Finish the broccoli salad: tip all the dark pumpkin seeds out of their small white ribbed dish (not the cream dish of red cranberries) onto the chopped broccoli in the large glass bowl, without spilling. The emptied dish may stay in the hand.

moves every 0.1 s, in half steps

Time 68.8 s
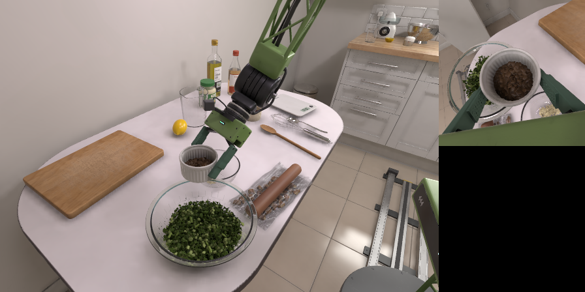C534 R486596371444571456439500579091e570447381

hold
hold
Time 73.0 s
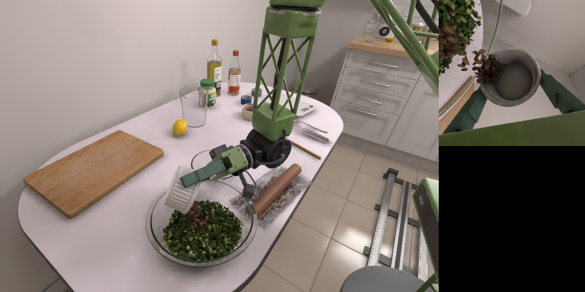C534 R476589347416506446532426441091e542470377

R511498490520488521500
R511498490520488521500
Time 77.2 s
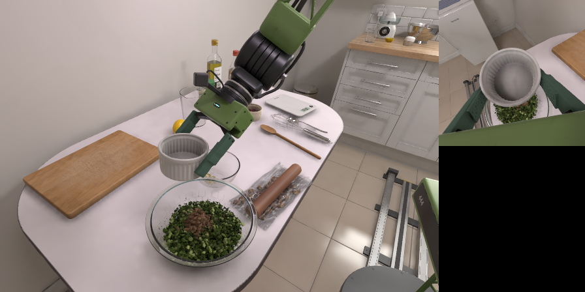C534 R481571346439565454439499579091e584435362

hold
hold
hold
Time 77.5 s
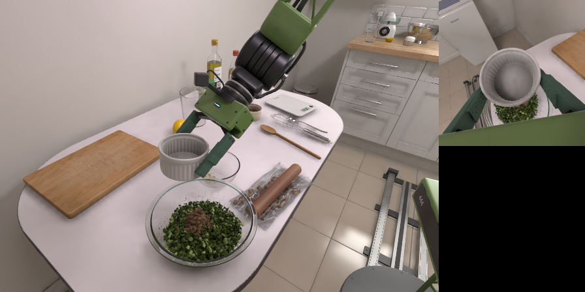C534 R481571346439565454439499579091e584435362

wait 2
R500500500498500499500
hold
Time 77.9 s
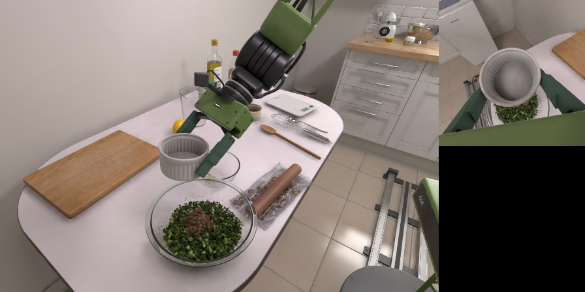C534 R481571346439565454439500579091e584435362

hold
R500498500
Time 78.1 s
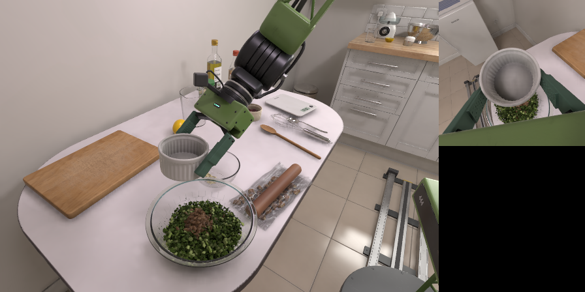C534 R481571346440565454439500579091e583435362

hold
R500498500
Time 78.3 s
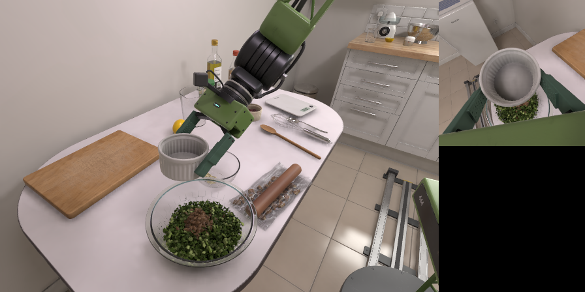C534 R481571346440565454439500579091e583435362

hold
hold
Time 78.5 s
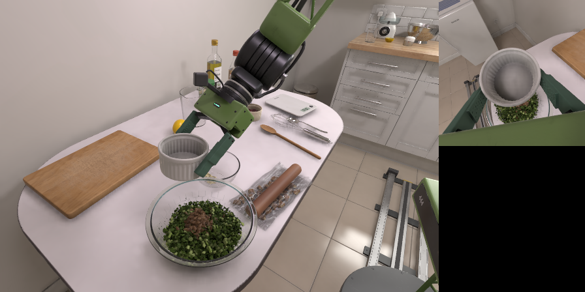C534 R481571346440565454439500579091e584435362

hold
hold
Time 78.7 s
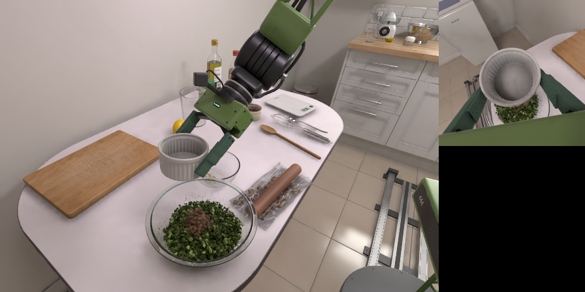C534 R481571346440565454439500579091e584435362

done
